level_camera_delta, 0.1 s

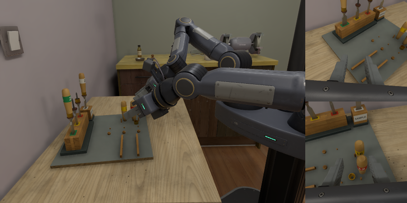R -77 297 875, -79 62 5, 7 0 100, 47. L -67 244 565, -68 55 49, 59 0 81, 31. Base. Camera 436, -1 35 94, 100 3 0

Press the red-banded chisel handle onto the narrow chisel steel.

R509533510500500500500 L499500500 B500500500
